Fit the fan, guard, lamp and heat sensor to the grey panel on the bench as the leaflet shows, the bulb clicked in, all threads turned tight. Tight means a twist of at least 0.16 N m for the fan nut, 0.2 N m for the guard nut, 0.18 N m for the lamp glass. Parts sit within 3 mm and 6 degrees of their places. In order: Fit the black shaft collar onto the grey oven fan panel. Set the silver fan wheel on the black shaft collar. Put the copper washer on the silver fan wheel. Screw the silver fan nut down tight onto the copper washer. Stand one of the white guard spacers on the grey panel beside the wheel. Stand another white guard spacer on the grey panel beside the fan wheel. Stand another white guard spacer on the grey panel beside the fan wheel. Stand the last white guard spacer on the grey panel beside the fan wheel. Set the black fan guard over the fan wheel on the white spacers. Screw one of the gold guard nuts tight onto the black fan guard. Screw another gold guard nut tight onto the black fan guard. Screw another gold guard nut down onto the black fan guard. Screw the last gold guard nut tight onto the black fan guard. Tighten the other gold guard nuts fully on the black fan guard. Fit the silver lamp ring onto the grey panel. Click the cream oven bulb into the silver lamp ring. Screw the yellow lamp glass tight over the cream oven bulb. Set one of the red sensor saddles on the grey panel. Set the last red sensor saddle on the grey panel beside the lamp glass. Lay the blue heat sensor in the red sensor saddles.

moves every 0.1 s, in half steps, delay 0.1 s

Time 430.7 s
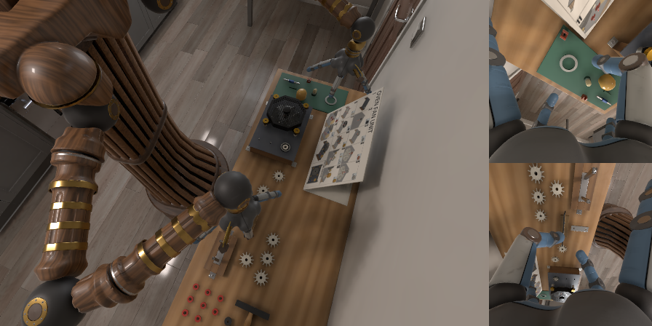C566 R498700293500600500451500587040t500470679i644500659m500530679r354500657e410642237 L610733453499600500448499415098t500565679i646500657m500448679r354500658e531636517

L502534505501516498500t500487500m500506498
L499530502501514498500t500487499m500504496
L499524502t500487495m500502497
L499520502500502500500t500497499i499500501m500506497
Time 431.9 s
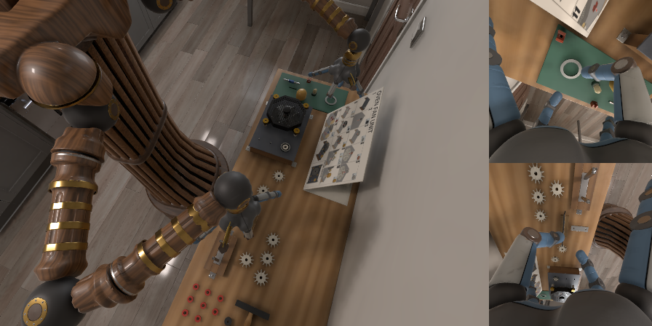C566 R498700293500600500451500587040t500470679i644500659m500530679r354500657e410642237 L611744453500600500438500422062t500541673i645500658m500459672r357500660e532643515

L497504501
L497524501r495500496
L496546499
L496558499r497500497
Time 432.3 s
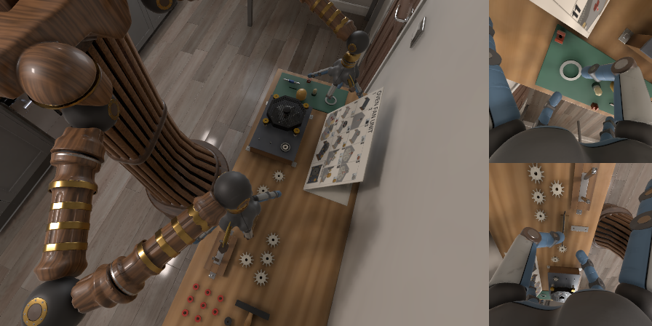C566 R498700293500600500451500587040t500470679i644500659m500530679r354500657e410642237 L611748453500600500438500422062t500541673i645500657m500459672r355500659e532645514

L497560501499502497500
L497546501
L497532501t500497496m500503495
L497516501t500495493m500505493
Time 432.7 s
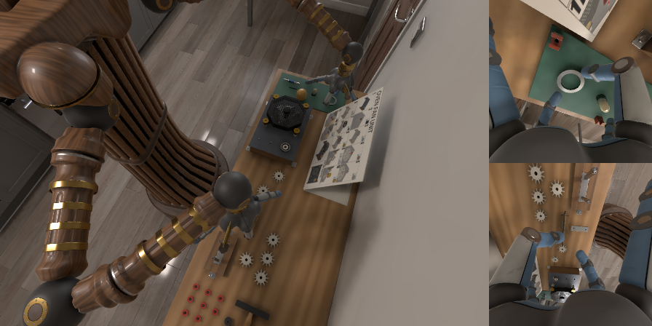C566 R498700293500600500451500587040t500470679i644500659m500530679r354500657e410642237 L611760453500600500437500422061t500540672i645500657m500460672r354500657e532652512

L497508501t500495493
L499506502t500496495m500505494
L499504502m500505497
L497504501t500499500m501500500
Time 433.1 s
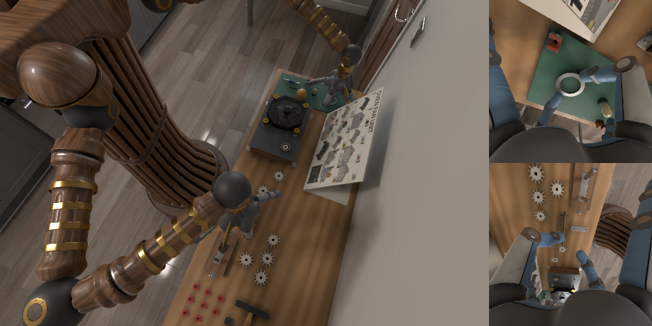C566 R498700293500600500451500587040t500470679i644500659m500530679r354500657e410642237 L611762453501600500437500422050t500535665i645500657m500466664r354500657e532653511

Lt500499503i499500501m500504499r502500502
L497502501i497500503r506500505
Lt500498501m500506496r507500506
Lt500497498i495500504m500506496r507500506
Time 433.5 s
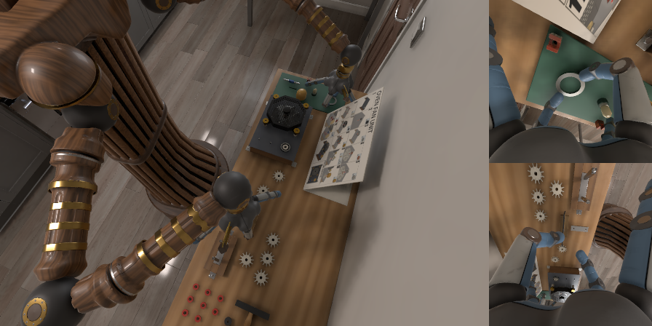C566 R498700292500600500451500587040t500470679i644500659m500530679r354500657e410642237 L611761453501600500437500422050t500535667i644500659m500466664r358500661e532653511

Li494500505r506500505
hold
Li495500504m500505498r502500501
L497496501
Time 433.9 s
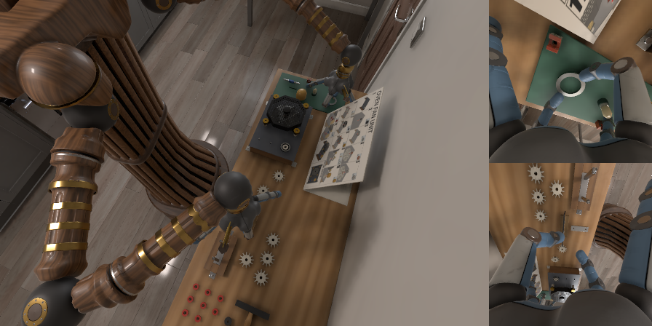C566 R498700293500600500451500587040t500470679i644500659m500530679r354500657e410642237 L611762453500600500437500422050t500536666i638500664m500466663r364500666e532654511

L497470501t500496499i497500502r501500500
L499438502
L497404501498498499500t500495496i498500501m499506498r502500501
L497382503498492499500i498500502r503500502
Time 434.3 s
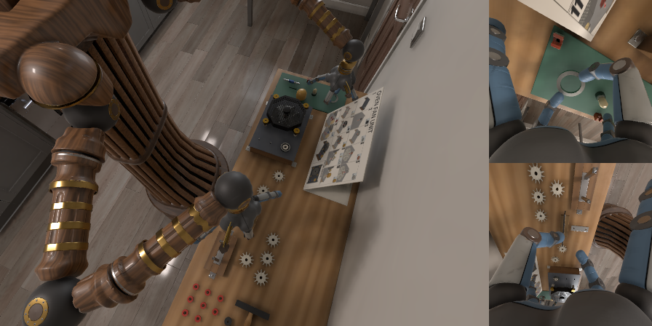C566 R498700293500600500451500587040t500470679i644500659m500530679r354500657e410642237 L611750453501600499438500422046t500533665i635500666m500468663r365500666e531646515

L497372501500482500500i497500503m500508496r504500503
L493372495501474503500t500498498i495500503m500507497r504500503
L486384486499472502500t500502501i512500490m500500502r487500490e502448501
L486432486499482502500t500499501m500501503
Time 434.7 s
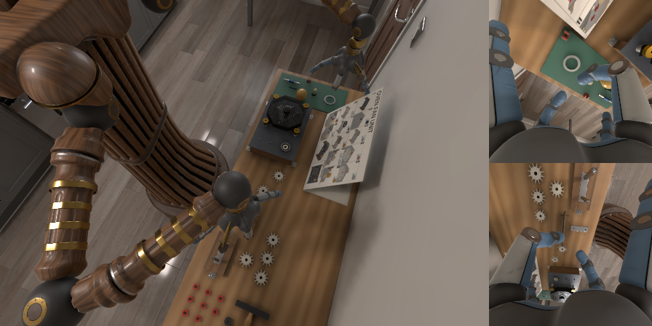C566 R498700293500600500451500587040t500470679i644500659m500530679r354500657e410642237 L610723451501600500452500412034t500530662i632500668m500476660r367500667e530631519

Lt500498501m500501503
Lt500495500m500504501
Lt500495500m500505500
Lt500495500m500505500
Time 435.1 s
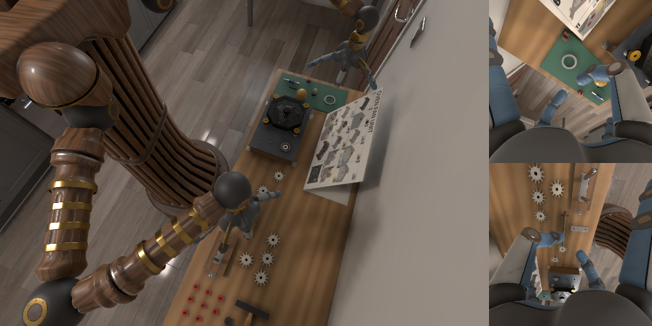C566 R498700293500600500451500587040t500470679i644500659m500530679r354500657e410642237 L609721451501600500454500411029t500526663i646500658m500478663r355500658e530630518

Lt500495500m500505500
Lt500495500m500505500
Lt500495500m500505500
Lt500495500m500506499
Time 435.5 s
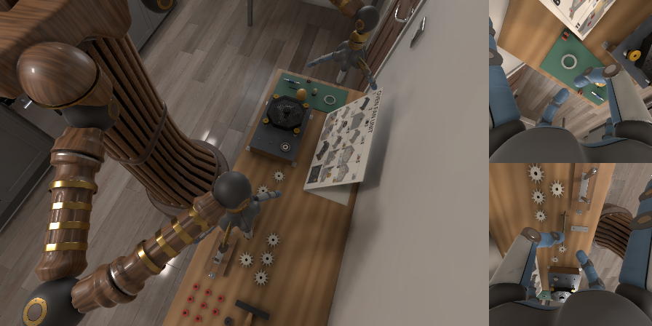C566 R498700293500600500451500587040t500470679i644500659m500530679r354500657e410642237 L609721451501600500454500411017t500520663i646500657m500483663r354500658e530630519

Lt500495500m500506499
Lt500495500m500505500
Lt500495500m500505500
Lt500495500m500505500
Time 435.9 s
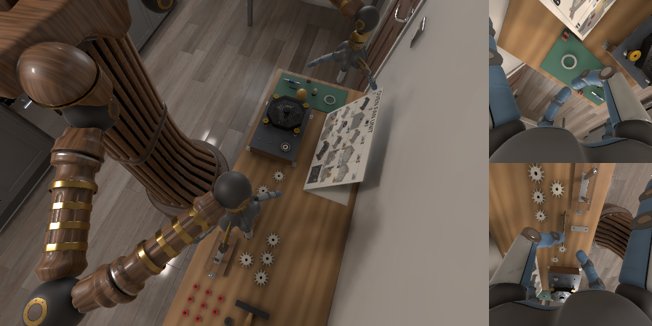C566 R498700293500600500451500587040t500470679i644500659m500530679r354500657e410642237 L609721451501600500454500411006t500515663i646500657m500489663r354500658e530630518

L497500503t500501500m500496500
L499514508500504500500t500508500m500488500
L501534515500508500500t500514500m500482500
L501558513500510500500t500517500m500481500
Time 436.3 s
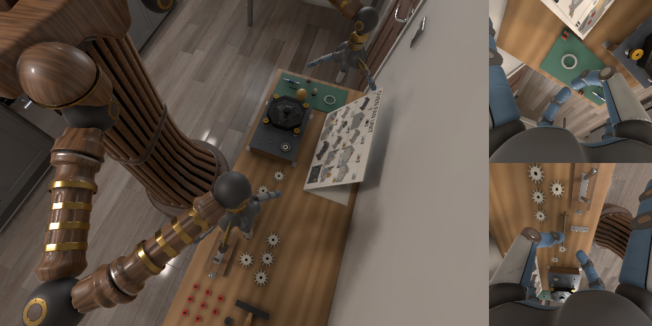C566 R498700293500600500451500587040t500470679i644500659m500530679r354500657e410642237 L609724452500600500451500413018t500520663i646500657m500482662r354500658e530633519

L501574509500512500500t500516503m500481505
L498574506500512500500t500515509m500483510
L497560503500510500500
L497540503501506498500
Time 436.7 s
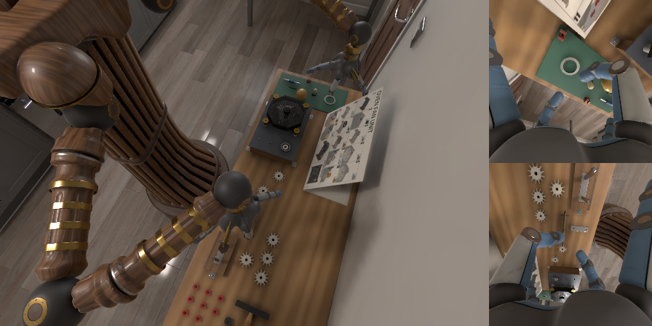C566 R498700293500600500451500587040t500470679i644500659m500530679r354500657e410642237 L609740453499600500444499417058t500539670i646500657m500461671r354500658e531641517

L499524502501502498500t500503503
L497512501
L497504501t500500499
L497500501t500499499
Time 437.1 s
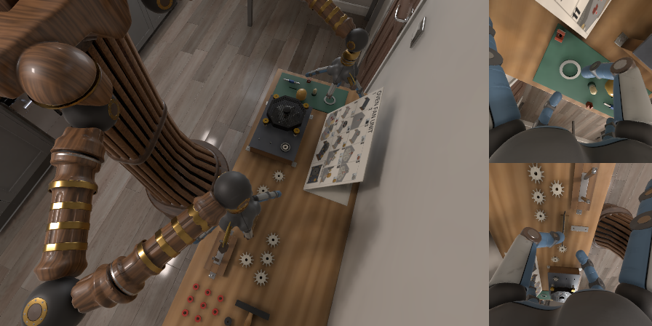C566 R498700293500600500451500587040t500470679i644500659m500530679r354500657e410642237 L610744453500600500443500418062t500541673i646500657m500460672r354500658e531643516

Lt500501500
Lt500501501
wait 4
L497498501
hold
hold
L497520501
L499546502
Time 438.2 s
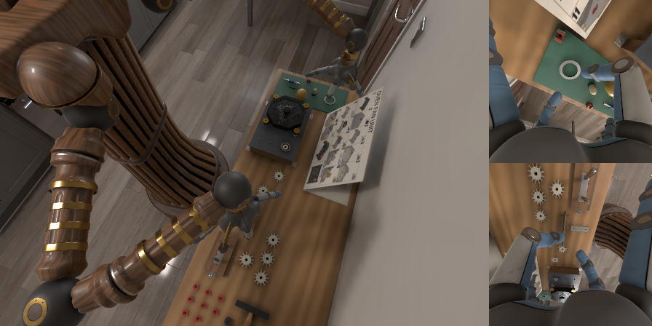C566 R498700293500600500451500587040t500470679i644500659m500530679r354500657e410642237 L609744453500600500443500418062t500541673i646500657m500460672r354500658e531644516

L499560502
L499560502
L497550501
L497534501t500497496m500502496
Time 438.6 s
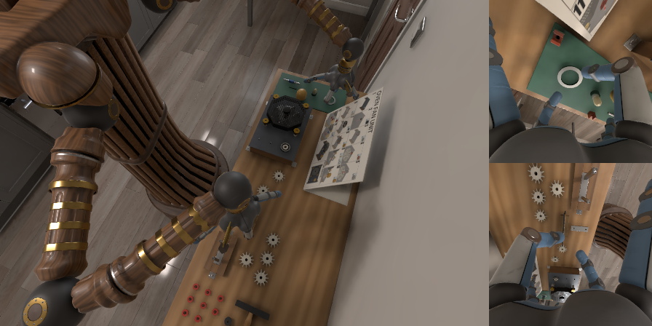C566 R498700293500600500451500587040t500470679i644500659m500530679r354500657e410642237 L610757453500600500443500418062t500541673i646500657m500460672r354500658e531651513

L497518503t500495493m500505494
L497508503t500495493m500505493
L497506501t500496495m500505494
L499504502m500504496
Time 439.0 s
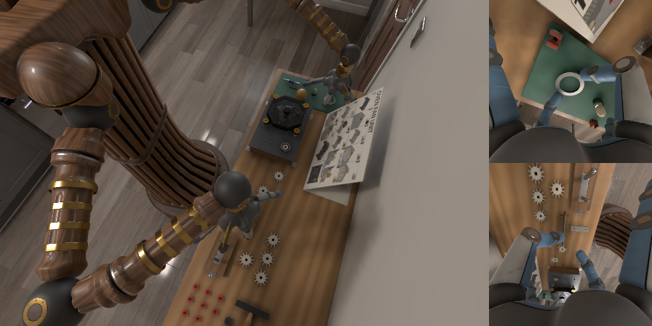C566 R498700293500600500451500587040t500470679i644500659m500530679r354500657e410642237 L609761453500600500443500418052t500536666i646500657m500465666r354500658e531653513

L500504500t500499498m500499500
L498502499t500498500m500501499
L497502501t500499503i496500503m500504498r503500503
L497502501i495500504m501505498r505500505
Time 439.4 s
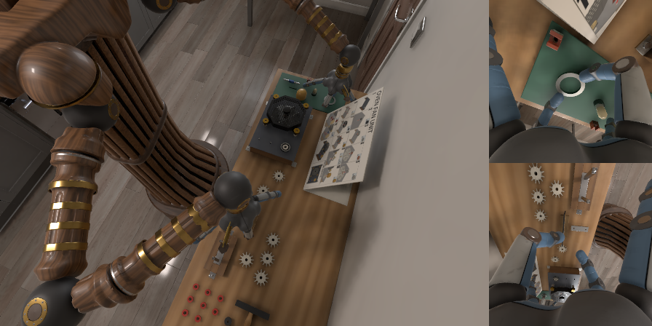C566 R498700293500600500451500587040t500470679i644500659m500530679r354500657e410642237 L610762453500600500443500418050t500535664i646500657m500466664r354500658e531654512

Lt500498500i495500504m501507497r506500505
Lt500498498i496500503r506500505
Li496500503m500507497r503500502
Li497500503m500506497r504500503
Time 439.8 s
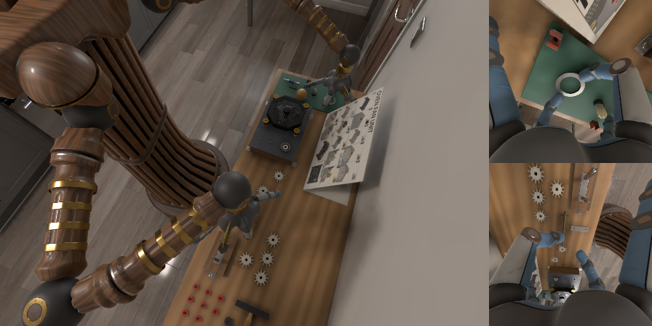C566 R498700293500600500451500587040t500470679i644500659m500530679r354500657e410642237 L610762453500600500443500418049t500535666i641500661m500466663r360500663e531654512

hold
L497498501t500497499i497500503m500505498r504500503
L497496501
L497492501t500496499i497500502
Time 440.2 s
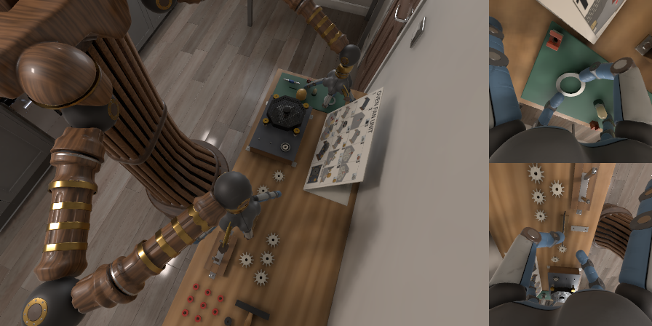C566 R498700293500600500451500587040t500470679i644500659m500530679r354500657e410642237 L610762453500600500443500418049t500535665i637500665m500467663r365500666e531653512

L497488501
L497484501t500496497i498500501m501506498
L497480501t500495496i498500501m501507497r502500501
L499476502i497500502r503500502
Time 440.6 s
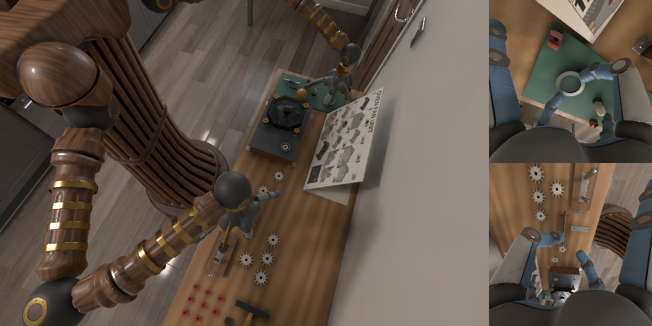C566 R498700293500600500451500587040t500470679i644500659m500530679r354500657e410642237 L610760453500600500443500418048t500535666i634500666m499467663r365500667e531652513

L499474504t500494496i496500503m500509496r504500503
L497472503t500493496i495500503m500510495r505500503
L497472501t500493495i495500503m500511494r505500503
L497480501t500492495i495500503m501512494
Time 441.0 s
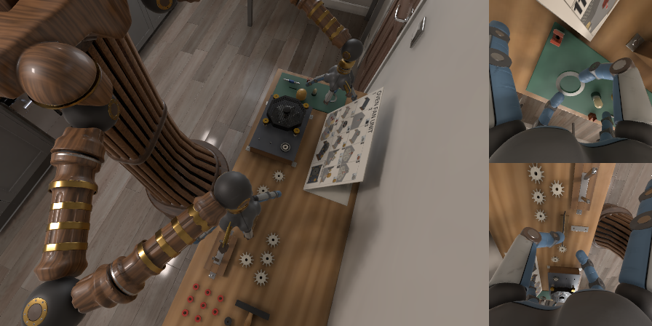C566 R498700293500600500451500587040t500470679i644500659m500530679r354500657e410642237 L609754453500600500443500418048t500534665i629500670m499467664r371500670e531648515

Li495500503m501513493r505500502
Lt500491495i495500503m501514493r505500503
Lt500491494i495500503m501514492r506500503
L500494500t500490494i495500503m501515492r505500503
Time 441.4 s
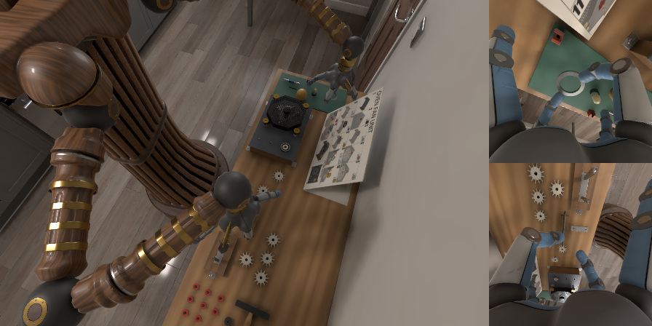C566 R498700293500600500451500587040t500470679i644500659m500530679r354500657e410642237 L609752453500600500443500418048t500534665i624500673m499467664r376500673e531648515

L497474501i494500503m501516491r505500503
L497446503r505500502
L497416503500498500500
L496396500500494500500i497500501r503500501
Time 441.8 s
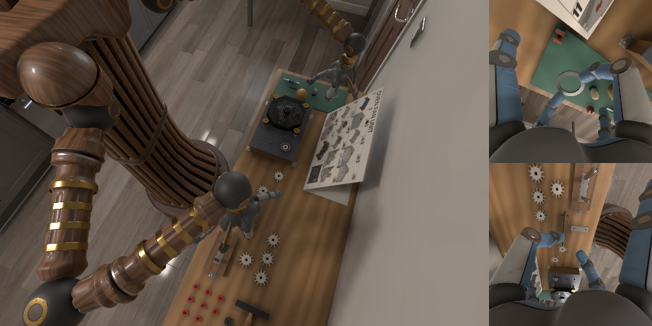C566 R498700293500600500451500587040t500470679i644500659m500530679r354500657e410642237 L610746453500600500443500418048t500534665i618500676m499467664r381500676e531644516

L494384498500484500500
L489382489499476502500
L473392471499472502500
L454410451499470502500
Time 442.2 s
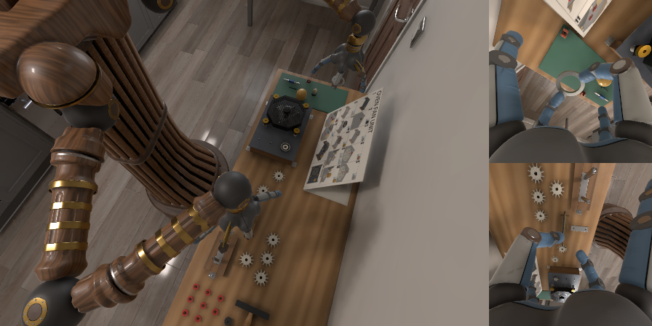C566 R498700293500600500451500587040t500470679i644500659m500530679r354500657e410642237 L608722452501600500453500412048t500534665i616500677m499467664r384500677e530630519

L439438430500470500500e506468485
L428464418499472502500
L422484411499472502500
L422496411499470502500
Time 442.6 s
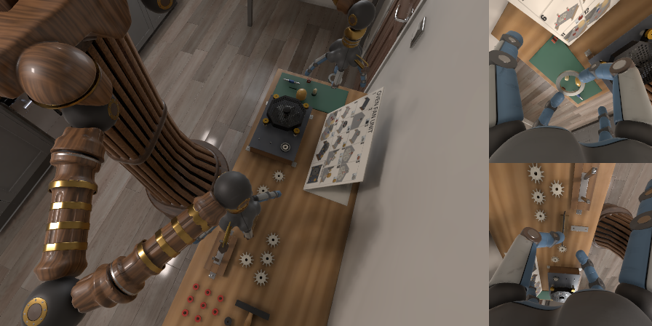C566 R498700293500600500451500587040t500470679i644500659m500530679r354500657e410642237 L594708435501600500476500403048t500534665i616500677m499467664r384500677e531620517

L420500410499472502500
L420500410499472502500
L420500410500472500500
L420498410500472500500
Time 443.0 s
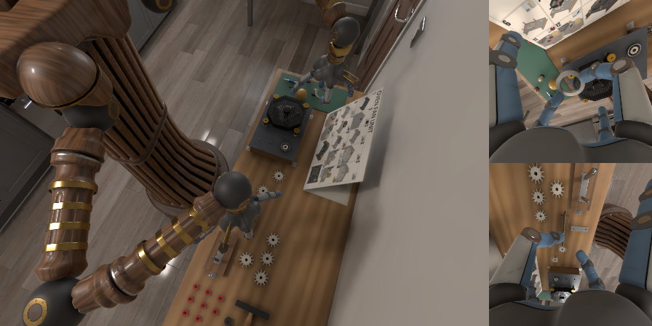C566 R498700292500600500451500587040t500470679i644500659m500530679r354500657e410641237 L577708415501600500499500400048t500534665i616500677m499467664r384500677e534618507

L420498412497470501500
L421500413497470501500
L423510414499472502500
L424524416499472502500
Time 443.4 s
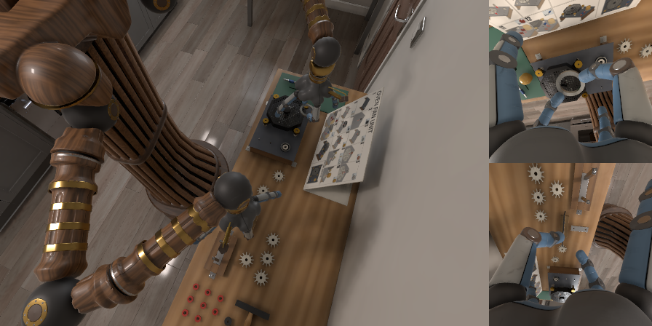C566 R498700292500600500451500587040t500470679i644500659m500530679r354500657e410641237 L562708398501600500519500402048t500534665i615500677m499467664r384500677e538616497

L435552429497472501500
L448578444498472499500
L468592467498472499500
L483596487498474499500e507568475
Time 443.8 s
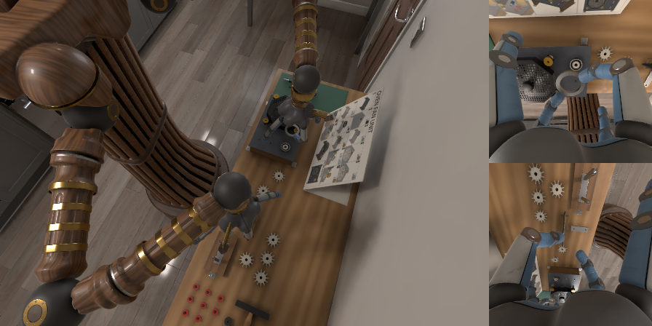C566 R498700292500600500451500587040t500470679i644500659m500530679r354500657e410641237 L549719381501600501539500408048t500534665i615500677m499467664r384500677e542622482

L494586500498480499500
L499570504498484499500
L499546504498490499500
L499528504
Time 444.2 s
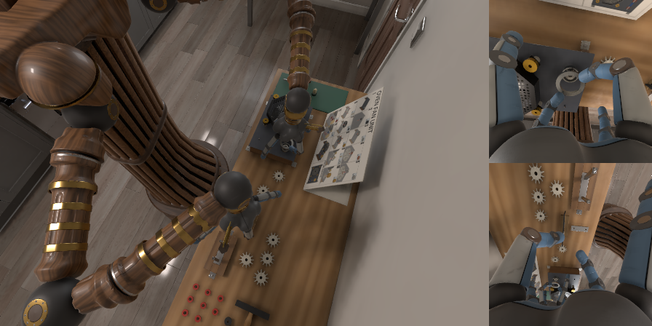C566 R498700293500600500451500587040t500470679i644500659m500530679r354500657e410641237 L547739379500600500555500416048t500534665i615500677m499467664r384500677e543635478

L499512502
L499504502
L499500504
hold
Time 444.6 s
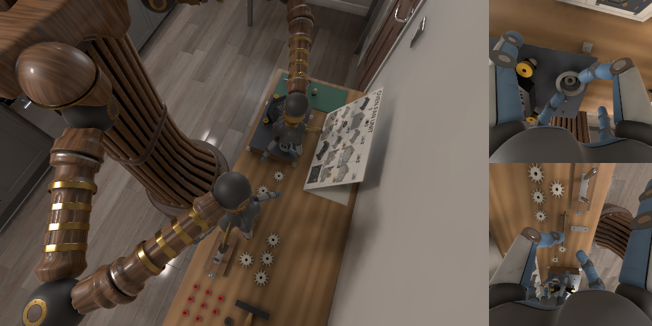C566 R498700292500600500451500587040t500470679i644500659m500530679r354500657e410641237 L547742379501600500555500417048t500534665i615500677m499467664r384500677e543636478

hold
hold
L499500502
L499506502
L499510502501500498500
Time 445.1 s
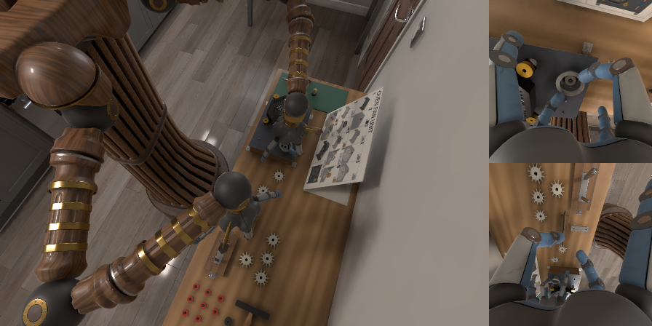C566 R498700292500600500451500587040t500470679i644500659m500530679r354500657e410641237 L547742379501600500555500417048t500534665i615500677m499467664r384500677e542637478

L499510504
L499508504
L499508504
L499510502
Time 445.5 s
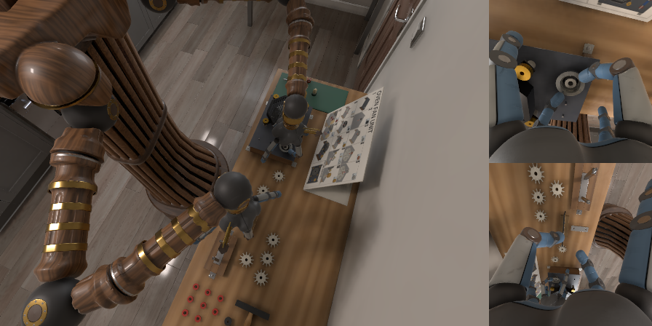C566 R498700292500600500451500587040t500470679i644500659m500530679r354500657e410641237 L547745379501600500555500417048t500534665i615500677m499467664r384500677e542638477

L497512501
L499510502
L499508504
hold
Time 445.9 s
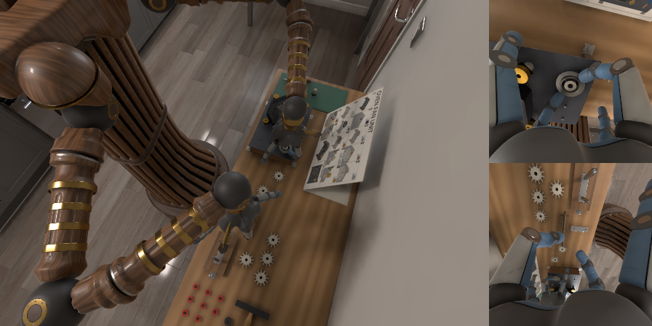C566 R498700292500600500451500587040t500470679i644500659m500530679r354500657e410641237 L547747379501600501555500417048t500534665i615500677m500467664r384500677e542639476

hold
Lm501515491
L499498502t500495497m500508496
Lt500500501m500500501
Lt500501502m500499502
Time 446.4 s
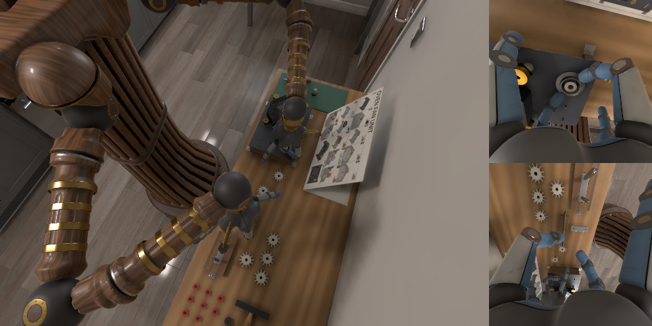C566 R498700292500600500451500587040t500470679i644500659m500530679r354500657e410641237 L547748379501600500555500417048t500534665i615500677m500467664r384500677e542639477

L499494502t500499499i530500481m500500499r470500481
L499476504t500496497i527500484m500504497r474500484
L499454508i518500489r482500489
L508430524500504500500t500495496i499500500m500506495r501500501
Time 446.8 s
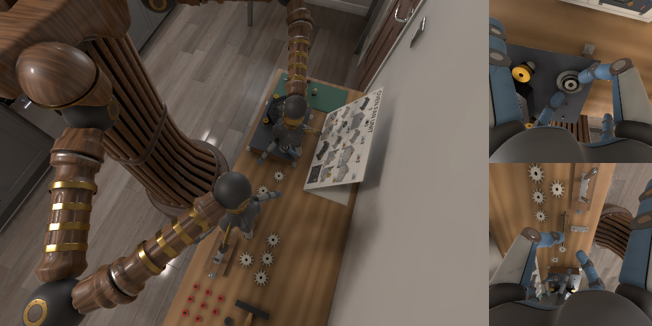C566 R498700292500600500451500587040t500470679i644500659m500530679r354500657e410641237 L547743380502600500555499417042t500531663i641500662m500469663r360500663e542636478

L522420544500506500500t500498500i505500495m500505500r494500495
L535438571499508502500t500494501
L546466594501508503500t500494502
L553488603501508503500i504500497m500504501
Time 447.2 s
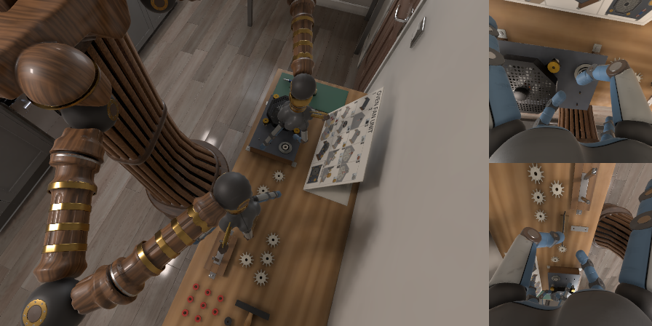C566 R498700292500600500451500587040t500470679i644500659m500530679r354500657e410641237 L553730391501600500551499414034t500527663i644500659m500474662r356500659e541628488

L555496604500508500500t500499499i501500500m500503499r500500499
L555498604500508500500t500496496i496500504m500509495r504500503
L553498605500508500500t500499499i499500501m500501499r499500500
L553500605500508500500t500496499i498500502m500505498r502500502
